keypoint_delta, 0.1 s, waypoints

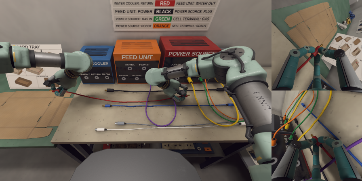R 269 475 437, 78 62 8, -62 79 -6, 8, tips 0 -9 145, 13 5 147, -13 4 147. L -395 398 403, -75 66 1, -66 -75 0, 12, tips 0 13 144, 13 -6 145, -13 -6 145. Base. Head 0 45. Camera 528, 0 71 71, 100 0 0

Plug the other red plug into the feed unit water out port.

R490471374505483525519473524t500504498i487496494m512495494 L508483420502501507485484506t500500499i489501495m511501495 B500501500 E500499
